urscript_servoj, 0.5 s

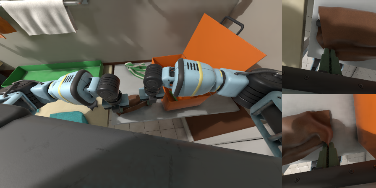R joints 106 13 -96 101 79 -85 72, 424 2 843, 0 -1 -100, 29 -96 1, 3. L joints 84 42 -76 129 66 -98 99, 359 154 833, 0 0 -100, 29 -96 0, 2. Torso joints 415. Base. Head 9 57. Camera 178 11 1308, 53 9 -84, 16 -99 0
servoj([1.8523, 0.2331, -1.6718, 1.7617, 1.3796, -1.4761, 1.2494]) # right
rq_move(249) # right
servoj([1.4587, 0.7382, -1.3275, 2.2519, 1.1576, -1.7026, 1.7251]) # left
rq_move(250) # left
set_torso([0.415])
set_base([0.000, 0.000, 0.0000])
set_head([0.1622, 0.9990])

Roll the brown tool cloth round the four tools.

servoj([1.8697, 0.2252, -1.6538, 1.7520, 1.3997, -1.4971, 1.2460]) # right
rq_move(255) # right
servoj([1.4914, 0.7806, -1.2859, 2.2607, 1.2225, -1.7250, 1.6901]) # left
rq_move(255) # left
set_base([0.000, 0.000, 0.0001])
set_head([0.1611, 0.9990])
